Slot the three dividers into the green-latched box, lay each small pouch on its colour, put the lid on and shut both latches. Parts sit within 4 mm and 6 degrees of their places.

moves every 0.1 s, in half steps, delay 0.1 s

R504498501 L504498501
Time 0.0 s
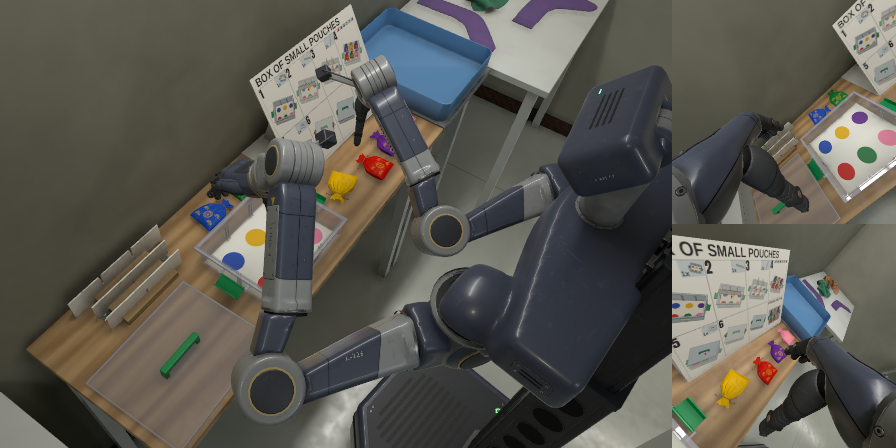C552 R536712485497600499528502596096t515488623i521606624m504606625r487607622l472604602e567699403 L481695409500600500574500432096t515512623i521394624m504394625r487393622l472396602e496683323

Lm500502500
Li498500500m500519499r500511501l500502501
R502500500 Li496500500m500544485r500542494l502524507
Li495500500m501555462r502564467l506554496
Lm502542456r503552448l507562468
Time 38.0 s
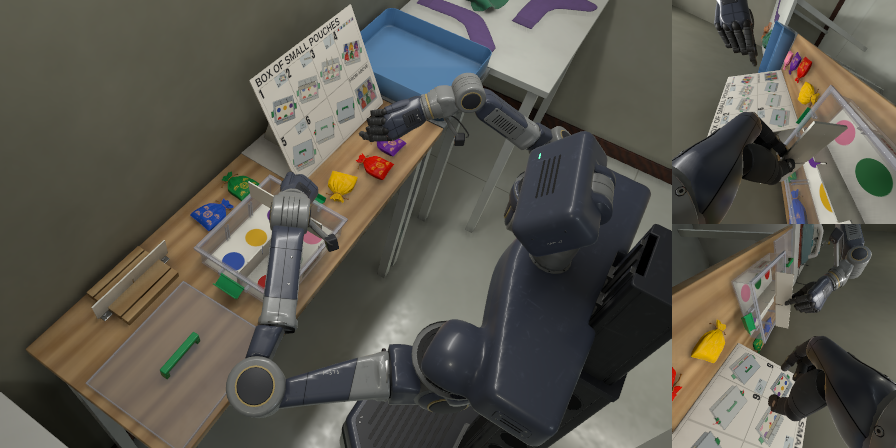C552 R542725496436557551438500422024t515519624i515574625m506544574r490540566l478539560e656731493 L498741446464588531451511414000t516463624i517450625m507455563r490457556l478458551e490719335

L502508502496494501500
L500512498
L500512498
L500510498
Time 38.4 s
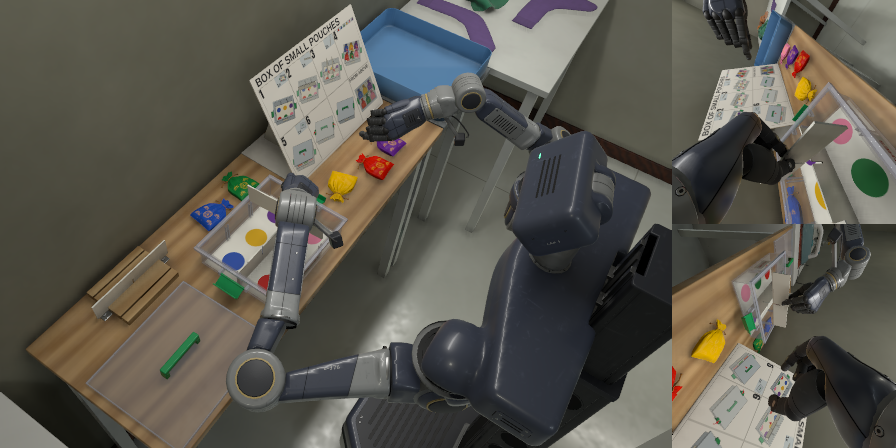C552 R542725496436557551438500422024t515519624i515574625m506544574r490540566l478539560e656731493 L498744447463589527454508412000t516462624i517450625m507455563r490457556l478458551e490718337

L500506500
L498504500502500502500
L500506498503500505500
L503508496503500506500
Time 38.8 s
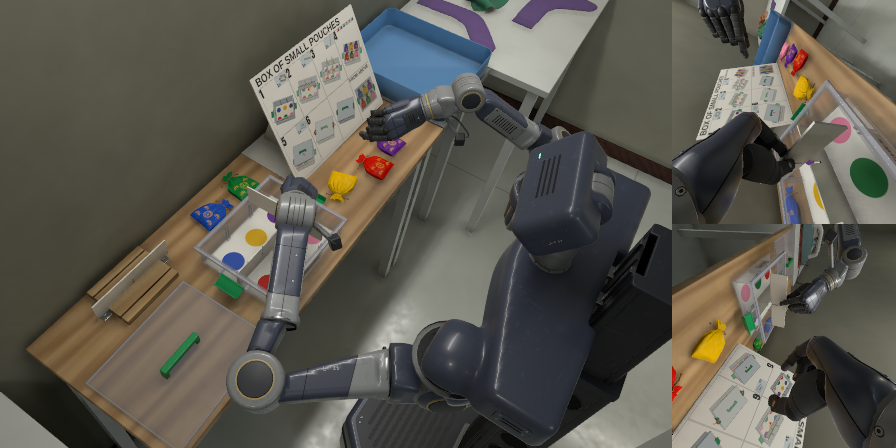C552 R542725496436557551438500422024t515519624i515574625m506544574r490540566l478539560e656731493 L497745447462588528454508412000t516462624i517450625m507455563r490457556l478458551e490719337

L503508496503500506500
L505508497503500505500
L503504496504500503500
hold
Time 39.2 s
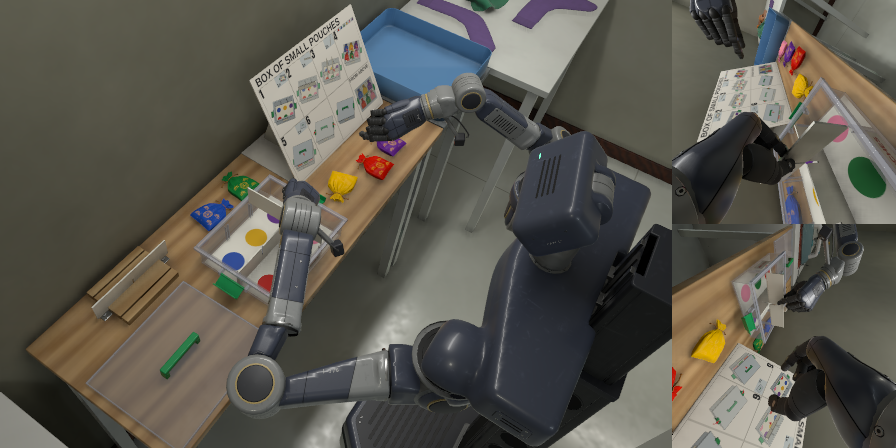C552 R542725496436557551438500422024t515519624i515574625m506544574r490540566l478539560e656731493 L498747447458586530453508412000t516462624i517450625m507455563r490457556l478458551e490720336

hold
hold
L502506498
L502514498
L502520498500500502500e500500498
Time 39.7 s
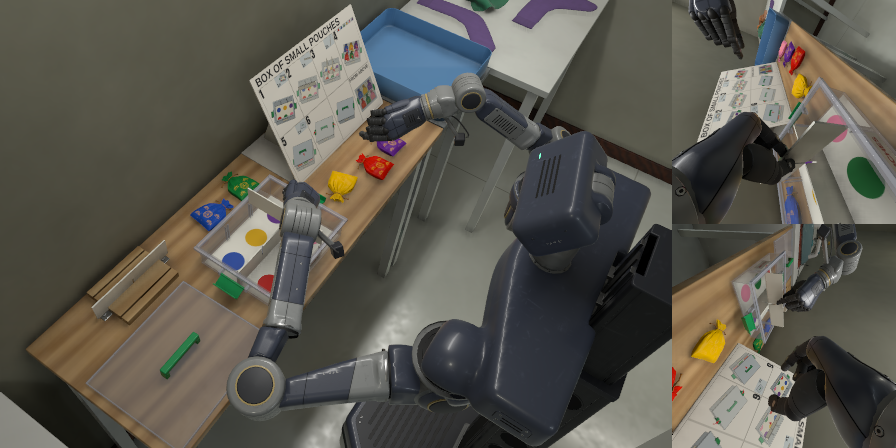C552 R542725496436557551438500422024t515519624i515574625m506544574r490540566l478539560e656731493 L498748447458585531453508412000t516462624i517450625m507455563r490457556l478458551e490721335

L503522496e501502496
L503526496500500500500
L502534498
L500532498
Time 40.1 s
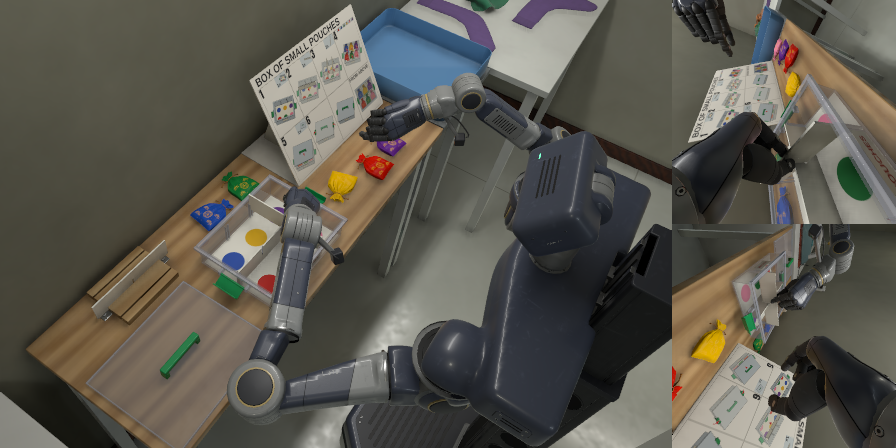C552 R542725496436557551438500422024t515519624i515574625m506544574r490540566l478539560e656731493 L498754447458585530453508412000t516462624i517450625m507455563r490457556l478458551e490723334

L500528498
L502520498
L500514498t502490497i500503499
L500508498t501497499i500501500
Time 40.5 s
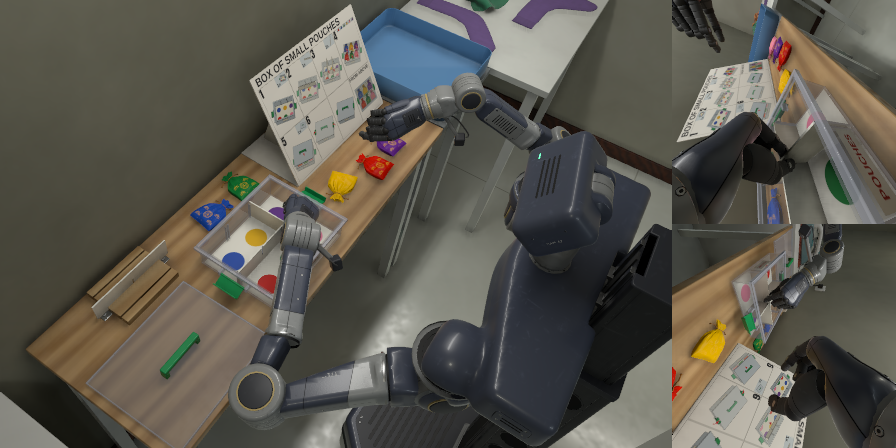C552 R542725496436557551438500422024t515519624i515574625m506544574r490540566l478539560e656731493 L498760447458585530453508412000t516463624i517450625m507455563r490457556l478458551e491727334

Lt500501500i500499500
Lt500502500i500498501
Lt500503500i499497501
Lt500504499i499495501
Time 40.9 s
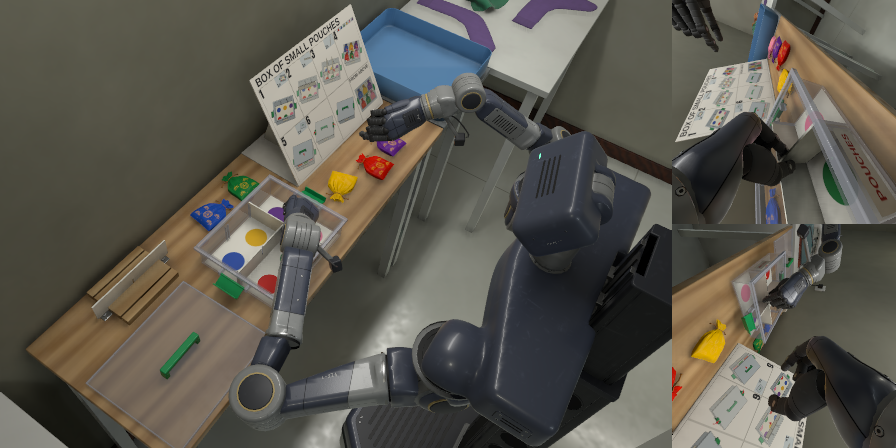C552 R542725496436557551438500422024t515519624i515574625m506544574r490540566l478539560e656731493 L498761447458585530453508412000t515465625i517449625m507455563r490457556l478458551e491728334

Lt500508499i498486500m500501505r500502503l501502502
Lt500505500i499490500m500501506r500501503l501503503
Lt500500501i499494499m500500505r500502506l500502505
Lm500500502r500501504
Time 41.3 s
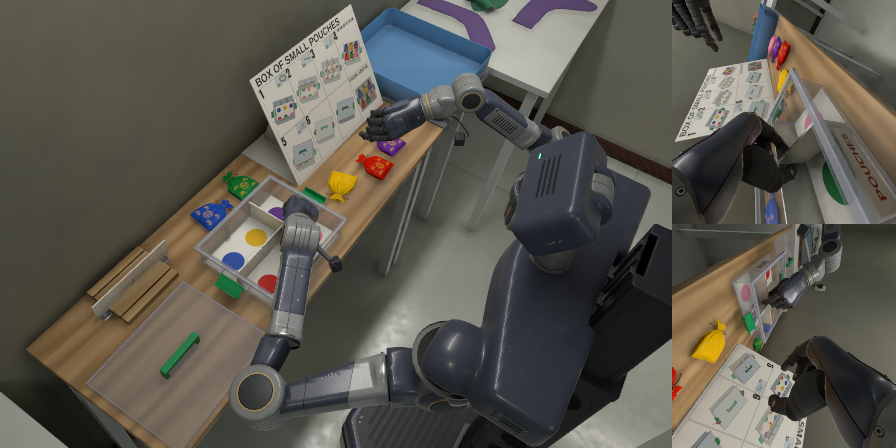C552 R542725496436557551438500422024t515519624i515574625m506544574r490540566l478539560e656731493 L498761447458585530453508412009t515471624i515438626m507456568r490458559l479461554e491728334

Lt500497500m500500502l500500503
Lr500500502
Lm500500502r500500502l501500502
Lm500500502r500500502
Lm500500502r500500502l501500502
L502496498m500500502r500500502
L502478498m499500502l500500501
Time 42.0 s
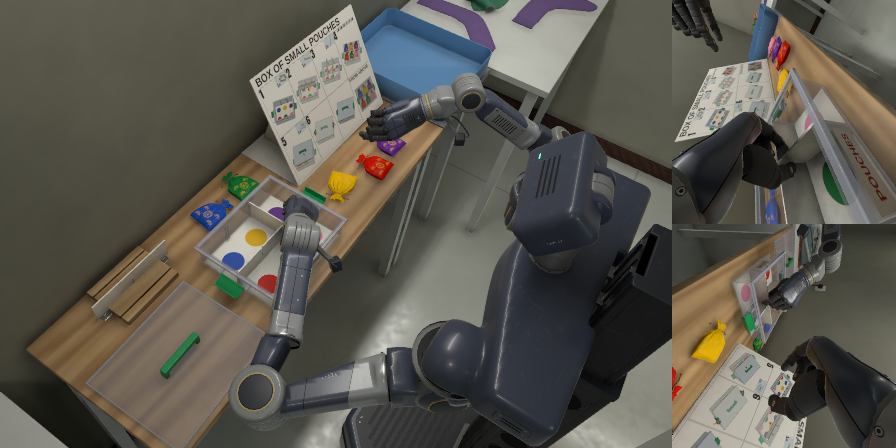C552 R542725496436557551438500422024t515519624i515574625m506544574r490540566l478539560e656731493 L498761447458585530453508412006t515468624i515438625m507456571r490459564l479461559e491728334

L497460495500498500500r500501501
L477462489502486502500m500500502
L456472480502474502500e498478484
L443482474502468502500m500500501
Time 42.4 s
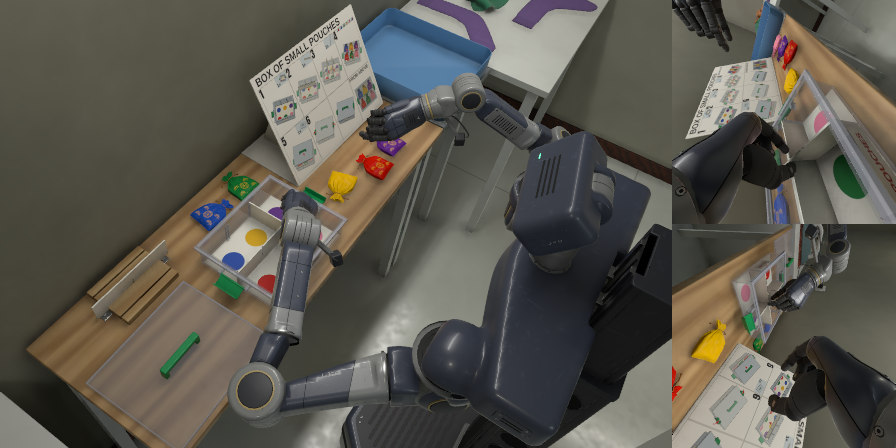C552 R542725496436557551438500422024t515519624i515574625m506544574r490540566l478539560e656731493 L496755446456585529457508410006t515468624i515438625m506456573r490460566l479461560e491725334

L439490473502464502500
L439494473503464505500
L437494473503466505500
L437494473501466504500
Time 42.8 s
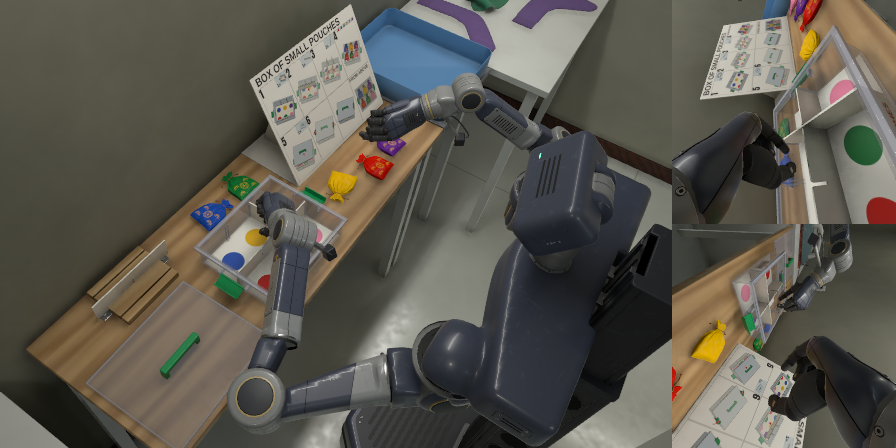C552 R542725496436557551438500422024t515519624i515574625m506544574r490540566l478539560e656731493 L482752440448584518481509402006t515468624i515438625m506456574r490460566l479461560e491722330

L437494475501464504500e498492498
L437496475501464504500
L437496473499466504500
L437496473499466504500
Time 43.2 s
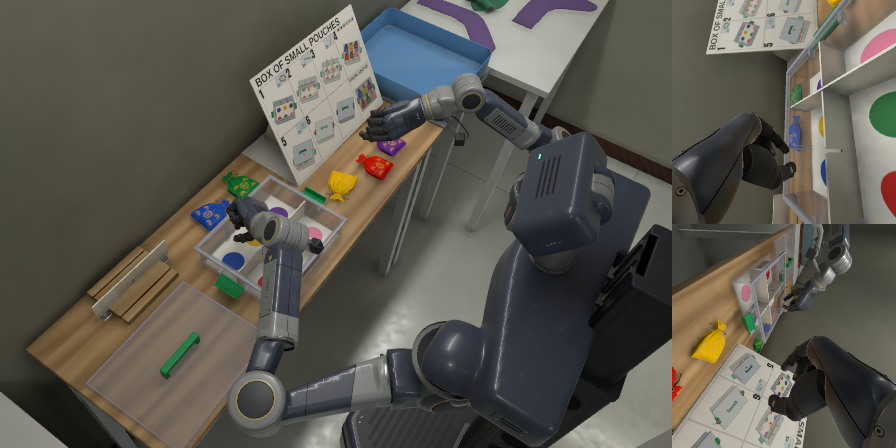C552 R542725496436557551438500422024t515519624i515574625m506544574r490540566l478539560e656732493 L468751435443582504507510401006t515468624i515438625m506456574r490460566l479461560e491722329

L437498475501466504500
L437500475501466504500
L437500475499464506500e497494520
L437498475499464506500e497490522
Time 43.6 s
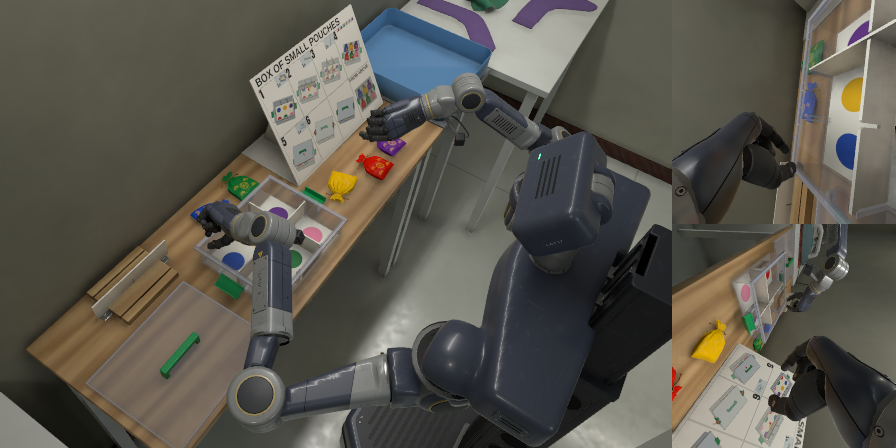C552 R542725496436557551438500422024t515519624i515574625m506544574r490540566l478539560e656731493 L454751429442581490532511406006t515468624i515438625m506456574r490460566l479461560e491722331

L437498475499466504500e497490522
L435500473499466504500
L435500473499466506500
L435502475499464506500
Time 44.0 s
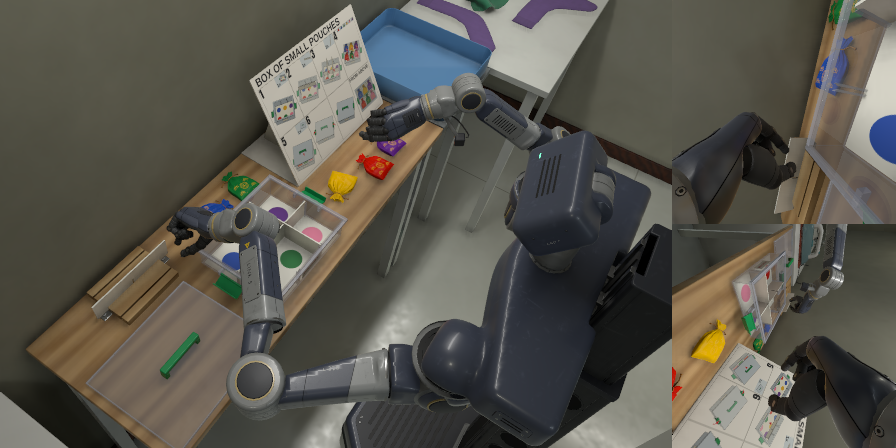C552 R542725496436557551438500422024t515519624i515574625m506544574r490540566l478539560e656731493 L439751423445579474556512418006t515468624i515438625m506456574r490460566l479461560e490720336

L437504475497464504500
L437506475497466504500
L441506476499470504500
L454508480499474504500
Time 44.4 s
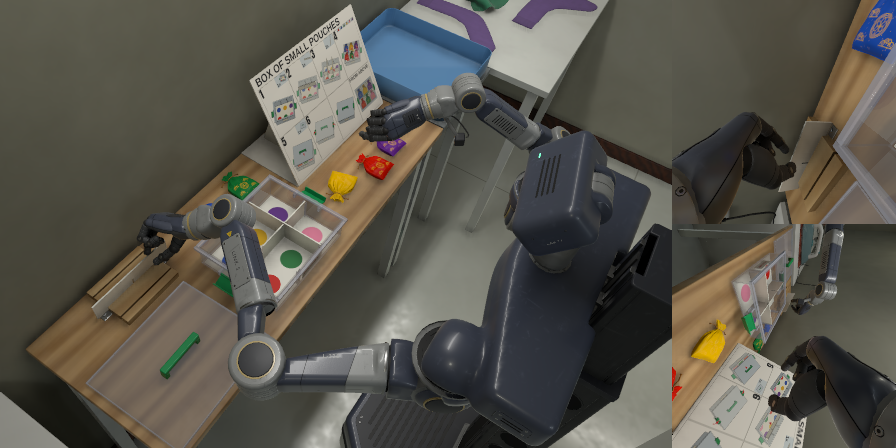C552 R542725496436557551438500422024t515519624i515574625m506544574r490540566l478539560e656731493 L425752417452577459575513435006t515468624i515438625m506456574r490460566l479461560e490720345

L470510486497482504500
L485506494500492502500
hold
L502498498500500500500
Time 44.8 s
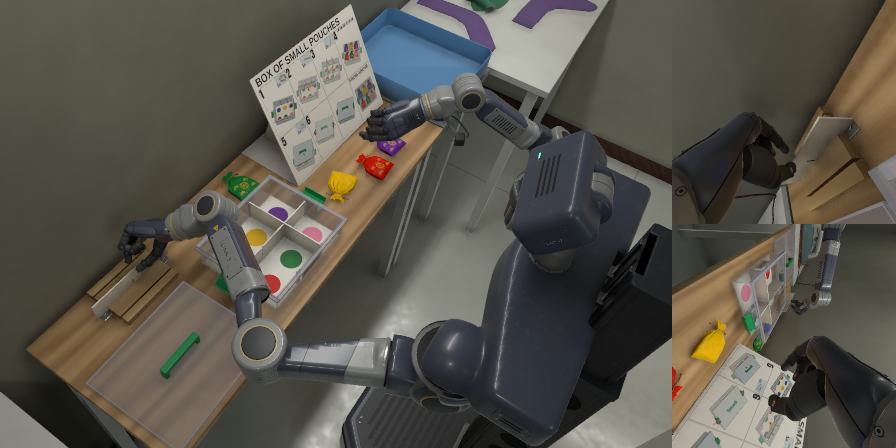C552 R542725496436557551438500422024t515519624i515574625m506544574r490540566l478539560e656731493 L417754414457576452583513446006t515468624i515438625m506456574r490460566l479461560e491720351

hold
L502502498e500494502
L500508498
L501516496
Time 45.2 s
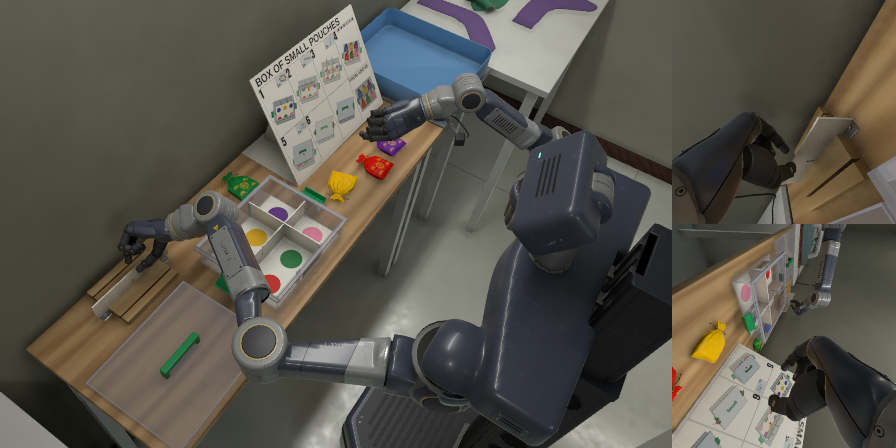C552 R542725496436557551438500422024t515519624i515574625m506544574r490540566l478539560e656731493 L418754414457576452583513446006t515468624i515438625m506456574r490460566l479461560e491720351

L501520496
L501518496
L502516498
L502514498
